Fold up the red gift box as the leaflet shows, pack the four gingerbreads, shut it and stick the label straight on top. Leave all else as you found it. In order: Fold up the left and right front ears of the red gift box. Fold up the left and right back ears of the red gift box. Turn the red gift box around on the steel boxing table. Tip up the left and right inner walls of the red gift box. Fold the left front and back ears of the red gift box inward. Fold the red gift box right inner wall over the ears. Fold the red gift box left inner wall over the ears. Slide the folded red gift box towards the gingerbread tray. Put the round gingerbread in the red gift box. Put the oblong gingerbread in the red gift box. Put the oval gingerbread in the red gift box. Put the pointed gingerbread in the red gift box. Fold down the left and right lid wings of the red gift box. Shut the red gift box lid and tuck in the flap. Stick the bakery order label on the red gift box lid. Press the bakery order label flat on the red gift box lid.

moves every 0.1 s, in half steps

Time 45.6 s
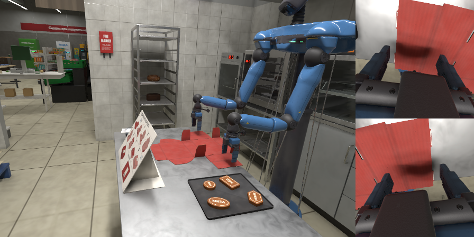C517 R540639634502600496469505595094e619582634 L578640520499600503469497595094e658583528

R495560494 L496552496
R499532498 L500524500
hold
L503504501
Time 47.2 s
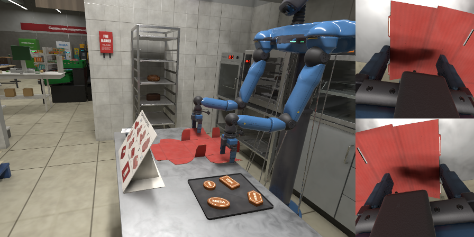C517 R541638630500600498469502595094e621582633 L577638523499600501468498595094e656583529

R515466459 L487462540
R515472454 L485468546
R515480450 L482478549
R514484453 L484484548
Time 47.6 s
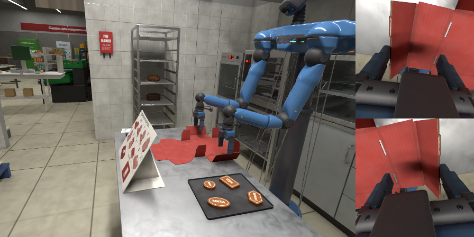C517 R544631621501600498469502595094e622583631 L574630531499600501468498595094e653582530

R510490470 L491494531504502500500
R502494495 L498498505
R488482535 L511486463
R481470561 L518472433503502501500
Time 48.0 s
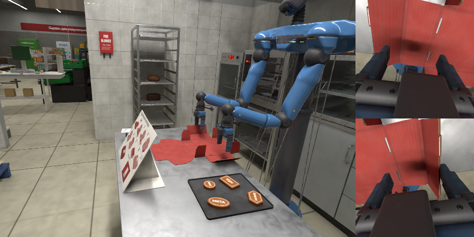C517 R544628621501600496469504595094e622583631 L573628532499600503469497595094e653582530

R501474511 L504476453501516502500
R527486442 L484488490501530502497
R540494411 L472494507500536500500
R543496407500500500487 L469498509498538501500
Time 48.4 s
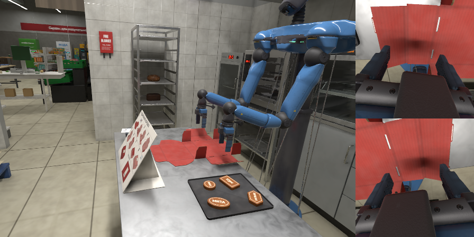C517 R548624614501600496469504595094e624583630 L571624526499600504488496599090e650581529

R550504412501500502500 L469498509498538501500
R556514419499500503465 L469496509500536500497
R563520424499502503500 L470496511498536501500
R570522429499502503462 L471496510498538501500
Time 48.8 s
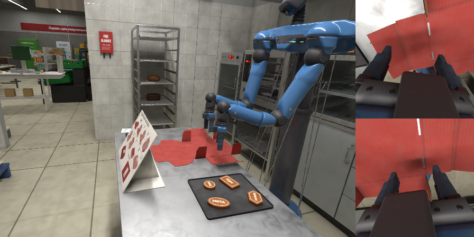C517 R560626596499600497470502595060e633585628 L564624528500600503517497599088e643578529

R578522441500500504500 L471496510500538500500
R584520449500500504469 L470496508500536500496
R590520455499500503500 L469496509499536503500
R591518459497500504477 L470496511499536503500
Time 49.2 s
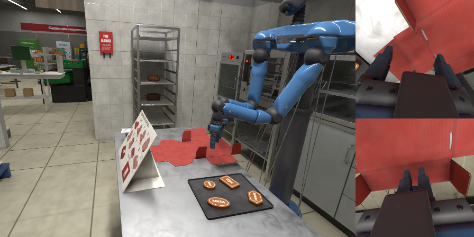C517 R579631584496600498470501595015e645586632 L557623530500600502544498590084e637575530

R593516463 L471496510498536501500
R593516463499502503500 L470494508498538501497
R591516459499502503500 L469496509498538501500
R590516455499500503500 L469498509500536500500
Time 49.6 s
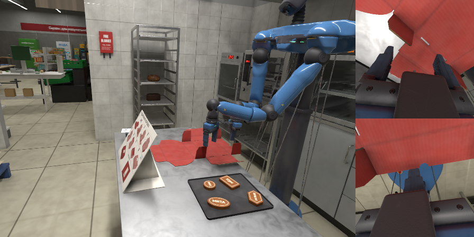C517 R599635576493600498471500596000e651585640 L551623532500600501568499573081e630571531

R573512441 L471500510500536500500
R553508427498500501500 L471504510499536503497
R524502432 L470508508499536503500
R502500450 L473512509500536500500
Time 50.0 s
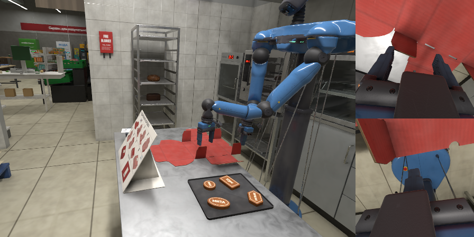C517 R611636562491600497470500596000e648586637 L544624534500600500586500551078e624567532

R496500473 L478520509500536500500
L481530507498532501500
R500498500500500500500 L489550505499518503500
L497562504501506502500
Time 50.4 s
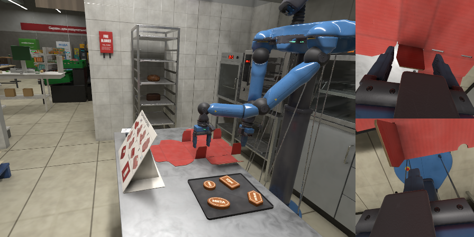C517 R610636559492600497471500596000e646586634 L540631536500600500595500531078e619563533

L502542499
hold
hold
R500500500
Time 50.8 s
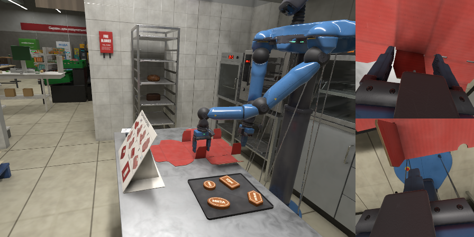C517 R610636559491600497470500596000e646586634 L540637536500600500595500531078e619563533

R499500498497500499500 L500500500
R499500489492502497500 L496500491
R501500479484502495500 L493500481
R500500473481500494500 L497500477500502500500
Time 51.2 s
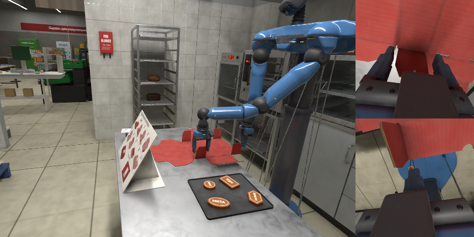C517 R610637557494599491471507596000e646586634 L539637534500600500595500531078e618562532

R500500473482500496500 L505500478
R493504481489502496500 L512504487
R487506491496502500500 L517506498
R486498494498502505500 L518498504
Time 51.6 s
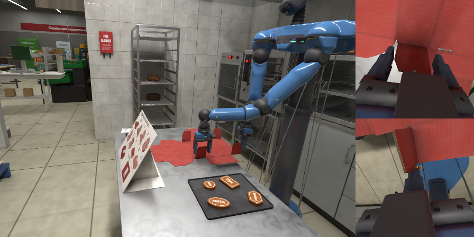C517 R609637552496598483472516595000e646586634 L541638531500600500595500530078e620564531

R484488495497504513500 L516488505500500500497
R476478492496508520500 L521482507
R468474489497512526500 L527478509
R459474485498514532500 L532478511
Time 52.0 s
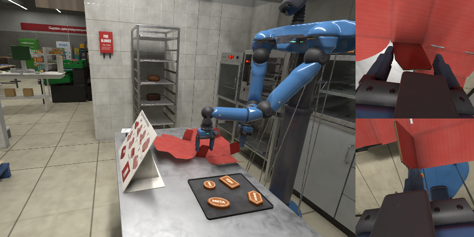C517 R605633551483597482476514596000e646586634 L544633532498600500595502530077e625568531

R451480482497512535500 L538482510
R445486483495502536500 L541486511
R444494486494494537500 L542490513
R446494487494490537500 L543496514
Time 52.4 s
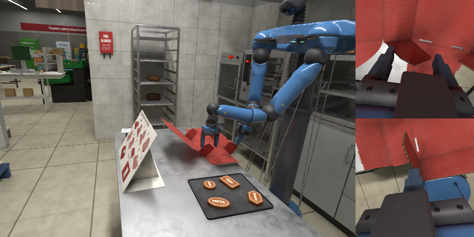C517 R594629547458588479475511596000e646586634 L552628534498600500595502530077e633573532

R454492487495486536500 L543500514
R458498487494482532500 L545504513502500490500
R463502489494478528500 L544506512504500485500
R471506492497476517500 L539512512
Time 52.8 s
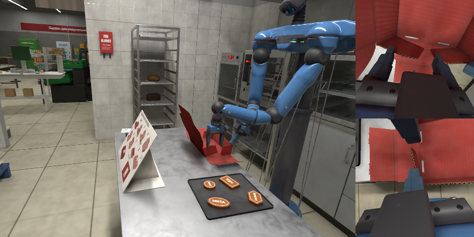C517 R586627544442575467460509591000e648586638 L561628537502600501595498530076e639576532

R477508494500478509500 L533516513
R487508497502482504500 L530518510
R496508502503486501500 L523516506
R496508502503492501500 L513514503498500501500
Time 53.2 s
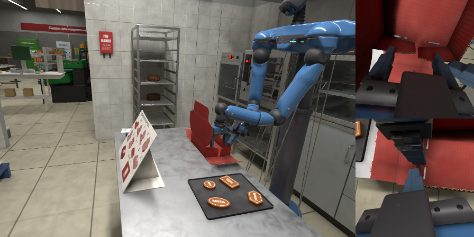C517 R584627543445573459447507584000e649585640 L566630539502600501595497530076e644579533

R496504506 L507514501497500504500
R496480529 L507512501499500503500
R496458555
R485460577504502498500
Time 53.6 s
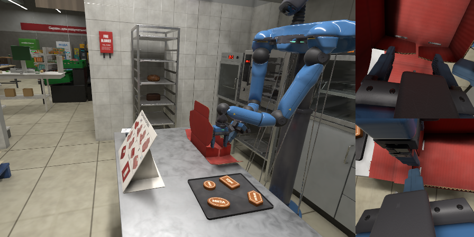C517 R583623549445573459446507584000e652585644 L567630539498600500595501530075e647580533

R470478593507506496500
R463486597507508496500
R462488595507508496500
R454492592509508496500
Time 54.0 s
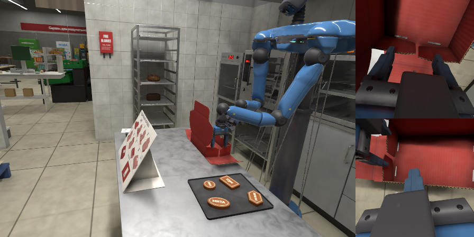C517 R576618570446576465450504586000e661583649 L567630539499600500595501530075e647580533

R443494587510510497500
R435498584510510497500
R432500579510508497510
R429500578510508497506
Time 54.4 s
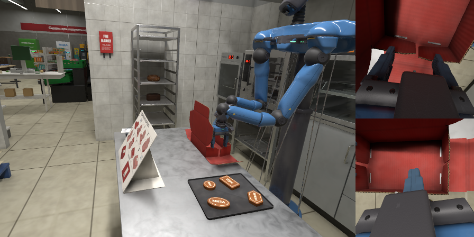C517 R562618588446580473455500589000e663584642 L567630539499600500595501530075e647580533

R429502578509510496500
R435506584509510496500
R444512588512510496500
R453520590512508496500
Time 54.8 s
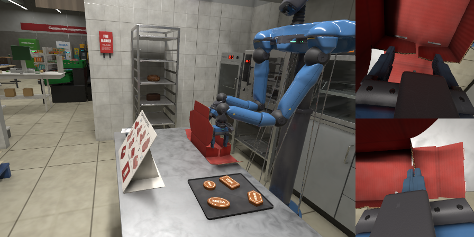C517 R548619607447583482461495592002e656585635 L567630539499600500595501530075e647580533

R460526594509508496505
R462526595509510496500
R462528595510510497500
R463532592510508497500
